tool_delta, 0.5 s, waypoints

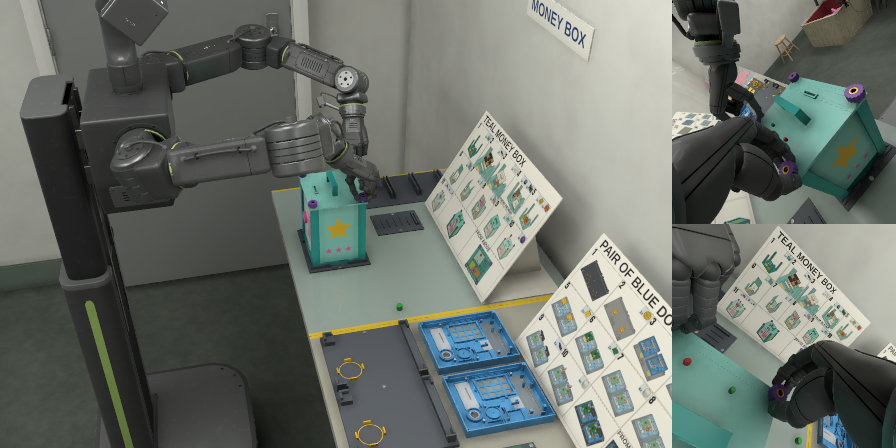R 47 903 1393, 1 100 0, 99 -1 12, 13, tips 11 26 104, 20 52 105, 5 51 105, -8 33 49, -18 33 44. L 16 903 1530, 1 100 0, -2 0 100, 13, tips 14 -27 105, 20 -52 105, 4 -53 105, -8 -33 49, -17 -33 44. Base. Camera 1092, -1 58 82, 100 2 0

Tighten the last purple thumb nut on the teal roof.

R501500488501499455508t499496500i500505500m500505500r500500500l500500501 L500499488499501456508t501505500i500495500m500495500r500500501l500500500 B500500500
